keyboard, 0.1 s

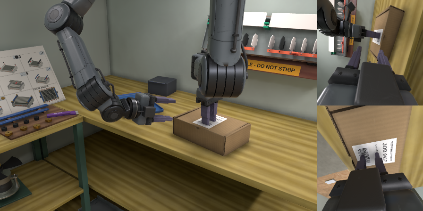R 182 429 1001, 3 100 2, 72 -3 70, 29. L 35 364 935, 86 21 46, -16 98 -15, 50. Base. Camera 512, 0 35 94, 100 0 0

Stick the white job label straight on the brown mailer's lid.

R> r5
